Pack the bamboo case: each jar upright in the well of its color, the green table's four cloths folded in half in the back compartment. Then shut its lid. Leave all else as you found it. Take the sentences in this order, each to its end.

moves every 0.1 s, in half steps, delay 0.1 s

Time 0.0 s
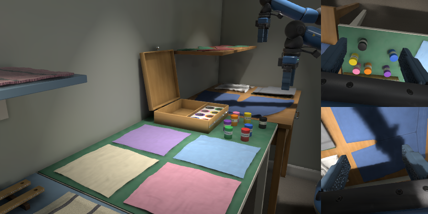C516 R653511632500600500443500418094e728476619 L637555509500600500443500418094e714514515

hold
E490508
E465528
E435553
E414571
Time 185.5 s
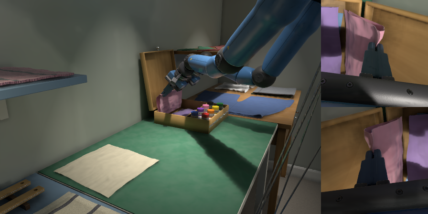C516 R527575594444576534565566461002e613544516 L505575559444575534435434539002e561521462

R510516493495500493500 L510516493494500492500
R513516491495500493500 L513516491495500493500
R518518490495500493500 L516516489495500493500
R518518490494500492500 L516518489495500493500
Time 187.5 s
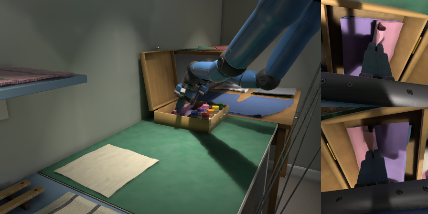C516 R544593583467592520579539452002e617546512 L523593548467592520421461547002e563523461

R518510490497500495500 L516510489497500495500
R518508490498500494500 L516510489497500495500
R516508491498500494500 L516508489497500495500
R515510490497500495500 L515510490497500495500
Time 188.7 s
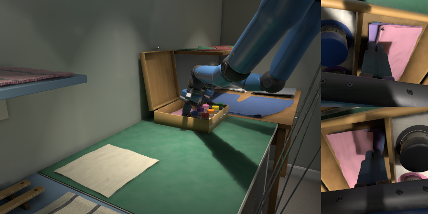C516 R552599579473595516581531451002e620548509 L531599544473595516419469549002e566527458

hold
hold
R502498499498500501515 L499500498499500498515
hold
R500500500 L500498500500500500500
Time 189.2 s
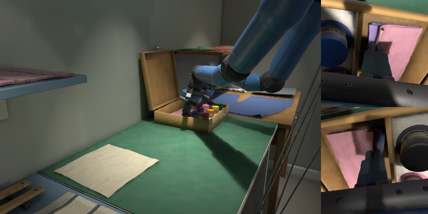C516 R552599579474595516582531451002e620548509 L531599544474595516418469549002e566527458

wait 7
L503498501
hold
hold
hold
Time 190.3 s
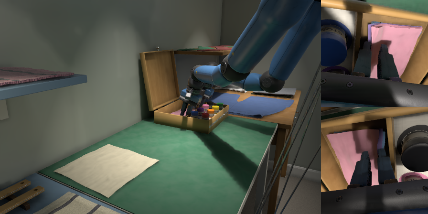C516 R552599579474595516582531451017e620548509 L531599544474595516418469549017e566527458

R503498498 L503496498
R503496498 L503492498
R503490498 L503488498
R505482497502500499503 L503484498502500499503
R505478497 L502480496
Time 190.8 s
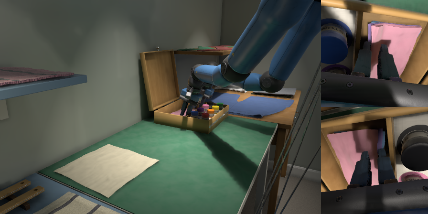C516 R552598579474595515582531451017e620548509 L531597544474595516418469549017e566528458

R501476497499500498506 L499476496499500498506
R498472497 L499472498
R496470498500502500506 L497470499500500500506
R496468498501502502500 L496468498
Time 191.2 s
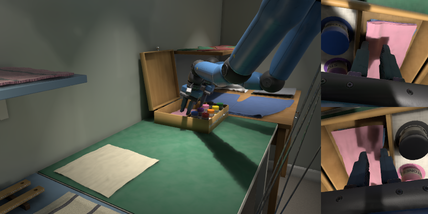C516 R553592578475596515582530451023e620548510 L532592543475595516418470549023e566529457

R495466496501500502507 L494466495501500502508
R492466488 L492468488
R488470482500500500507 L488472482500500500507
R480476470499502498500 L480476470499502498500
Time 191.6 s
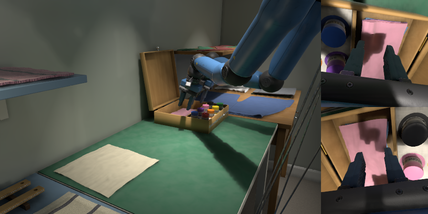C516 R551585577474595516581531451036e619548509 L530585542474595516418469549037e566530455

R473482460498502497503 L470482460498504497503
R468488449497504495500 L460490452497506495500
R462494441495508493500 L452494448495508493500
R459498436495510493500 L448498446494508495500
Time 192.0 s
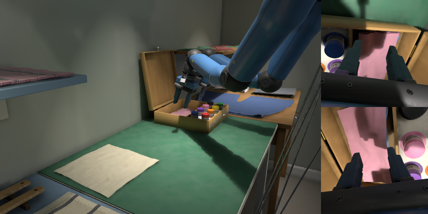C516 R546581568476596515581528449046e616548508 L524581534477596516419472552047e563534449

R457500435495512493500 L444500444494510495500
R457502435495512493500 L441502443495512493500
R456502433494510495500 L443500445495512493500
R456500433494510495500 L444502444494510495500
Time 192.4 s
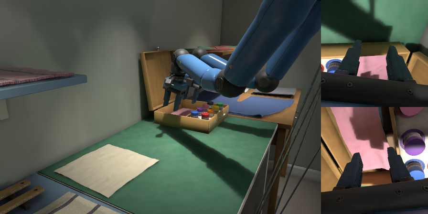C516 R536581554483597514577522441046e611547504 L511581521483597514422478559047e557537443

R456500433494512495500 L444500444494510495500
R456500433493512493500 L444500444493512493500
R455500434493512493500 L444500444494512495500
R455500434494512495500 L444502444495512493500
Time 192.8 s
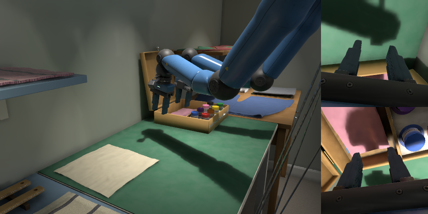C516 R527582539489599511573516433046e604544501 L499581509489599511427484567047e551538438

R456502433494510495500 L445502445494512495500
R459504436494510495500 L447504447494510495500
R461510440494510495500 L450510449494510495500
R465520446495508496500 L455520456495508496500
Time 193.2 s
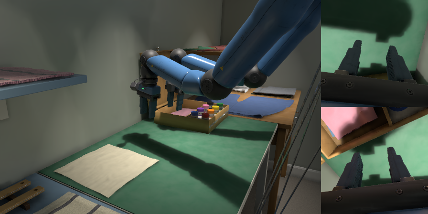C516 R517582524494600507567509427046e595540498 L487582497494600507433491573047e544537435

R469528451495508496500 L459526462495508496500
R471534457495508496500 L465534466495508496500
R474538462495508496500 L468538468493506497500
R479536466494506499500 L474536472494506499500
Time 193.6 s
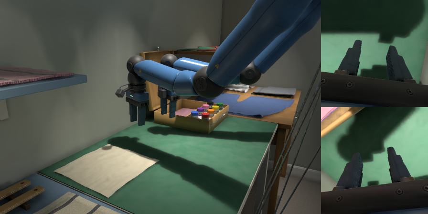C516 R509588513498600504563504422046e588536495 L478588488498600504437496578047e538534433

R482528471494504499500 L477530477496506498500
R486518480497504499500 L484520484
R492512488 L492510491
R498506494500500500500 L497504495500500500500
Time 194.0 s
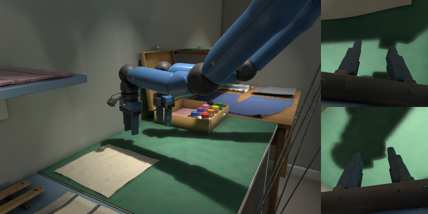C516 R505595507500600501559500419046e584533493 L472595483500600500440500580047e535532432

hold
R500498500
hold
B500500501
B503502509
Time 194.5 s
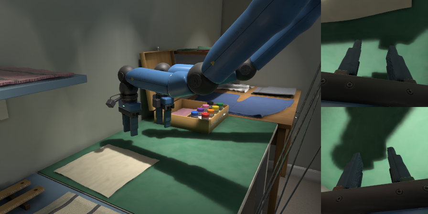C516 R505596506500600501559500419046e583532493 L472595482500600500440500580047e534532432

B507505525
B512509542
B515512554
B517514561
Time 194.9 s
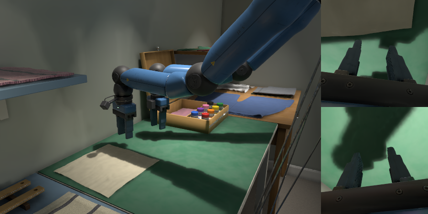C516 R497595498500600500565500424046e575532490 L466595471500600500435500576047e531532425

B517515564
B516514560
B513511550
B510507536
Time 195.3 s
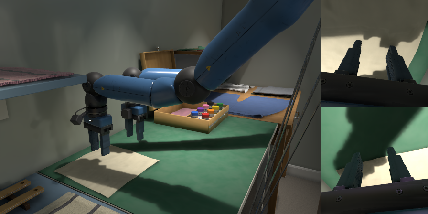C516 R475596469500600501578500438046e555532477 L450596437500600500422500562047e523532405

B505504520
hold
hold
hold
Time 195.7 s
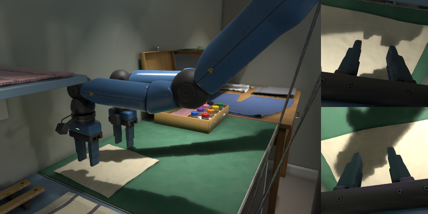C516 R469596458500600501582500443046e548532471 L446596424500600501417500556047e522532397

hold
hold
hold
hold
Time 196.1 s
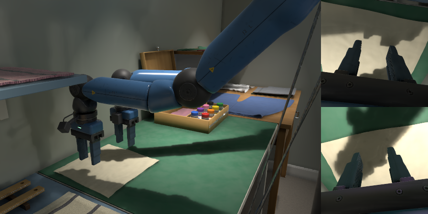C516 R470596458500600501582500443046e548532471 L447595424500600500417500556047e522532398

hold
hold
R502504499 L502504499
R501512496 L501512496
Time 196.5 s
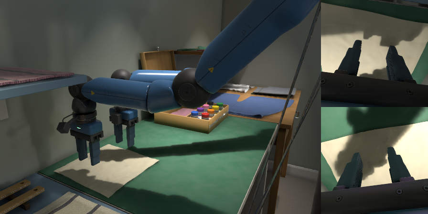C516 R469596458500600501582500443046e548532471 L446595424500600500417500556047e522532398

R500522494 L500522494
R498526494500498500500 L500528492500498500500
R500526494 L500528494
R501526496 L501528496
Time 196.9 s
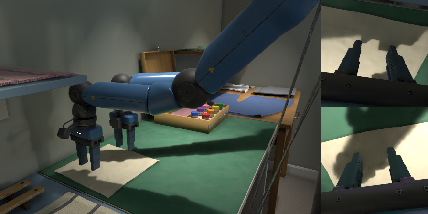C516 R469600457500600501583500444046e547532471 L446600423500600500417500556047e521532397

R499524498498500501500 L501524498
R500518500 L501520498
R500514500 L500514500
R500510500 L500510500
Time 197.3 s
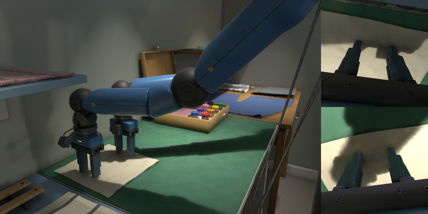C516 R469605457500600500583500444046e546531471 L447605422500600500417500556047e521532397

hold
hold
R502500499
hold
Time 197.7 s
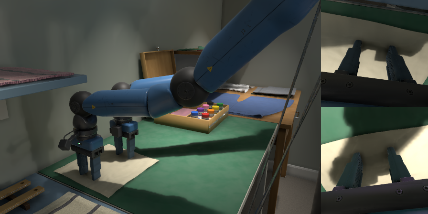C516 R469607456500600500583500444046e546530470 L446607422500600500417500556047e521531397

hold
hold
hold
L500500500
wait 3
R500502500 L500502500
R500506500
R500506500 L500502500
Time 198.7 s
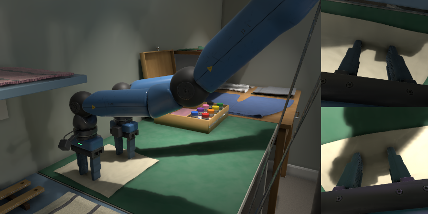C516 R469607456500600500583500444046e546530470 L446607422500600500417500556047e520531397

R500508500 L500504500
hold
L500504500
L500506500
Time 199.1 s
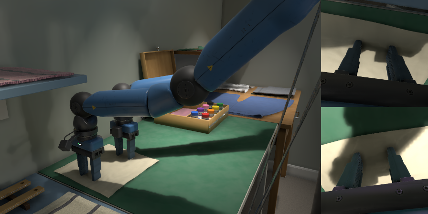C516 R469607456500600500583500444046e546530470 L446607422500600500417500556047e520531397

hold
hold
R500508500500500500494 L500506500500500500494
L500508500
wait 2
L500506500
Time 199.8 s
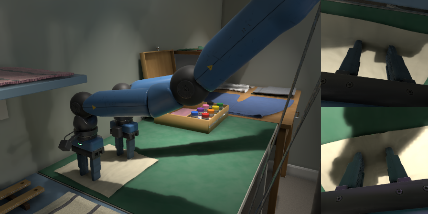C516 R469607456500600500583500444041e546530470 L447607422500600500417500556041e520531397

hold
R500510500500500500494 L498506501500500500494
L498508501
hold
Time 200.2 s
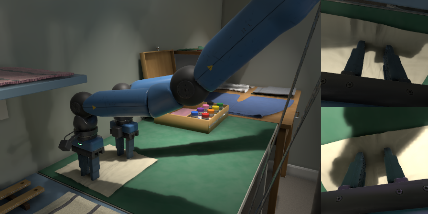C516 R469607456500600500583500444035e546530470 L447607422500600500417500556035e520531397

R500508500 L498506501
R500508500500500500494 L498506501500500500494
R500510500
R501510502500500500497 L500508500500500500497
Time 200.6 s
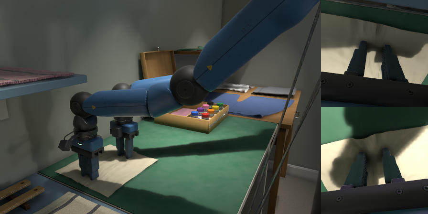C516 R469607456500600500583500444030e546530470 L446607422500600500417500556030e520531397

hold
R501508502499500498496 L500506500500500500496
hold
R502510501500500500497
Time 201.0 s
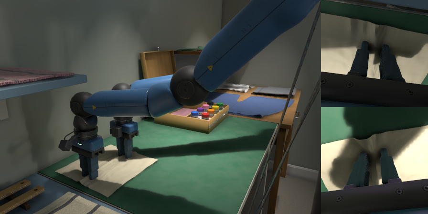C516 R469607456500600500583500444024e545530470 L446607422500600500417500556024e520531397

L500508500
R502510499499500498496 L500508500500500500494
L500506500
hold
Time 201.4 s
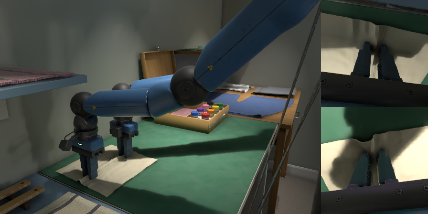C516 R469607456500600500583500444018e545530470 L447607422500600500417500556018e520531397

R502508499500500500500
R502508499500500500494 L498508501500500500494
hold
R502510501499500498497 L500506500500500500497
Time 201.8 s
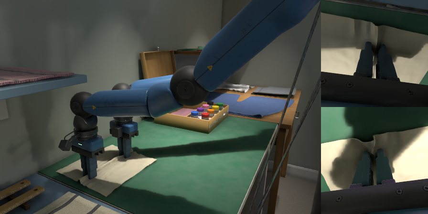C516 R469607456499600500583500444012e545530470 L446607422500600500417500556013e520531398

hold
R502508501500500500497 L499506498500500500497
hold
R502510501499500498504 L500508500499500498504
